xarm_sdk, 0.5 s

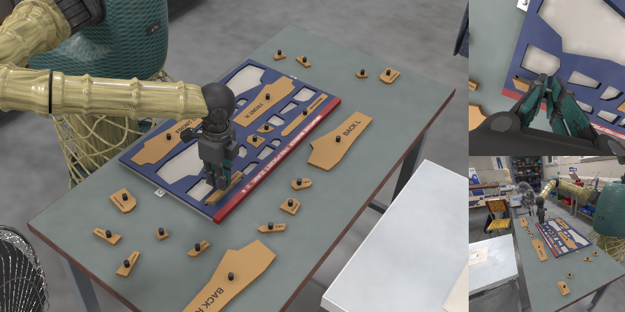R 682 -343 42, 0 0 -100, -7 100 0, 11. Base. Camera 1214 -1046 996, -40 58 -71, 83 56 -1
arm.set_servo_cartesian([681.7, -342.9, 41.9, -179.9, 0.2, -175.9])
arm.set_gripper_position(81)
base.move(0.0, 0.0, 0.0)

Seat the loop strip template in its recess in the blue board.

arm.set_servo_cartesian([681.1, -342.6, 37.7, -179.9, 0.2, -175.9])
arm.set_gripper_position(0)
base.move(0.2, 0.0, 0.0)
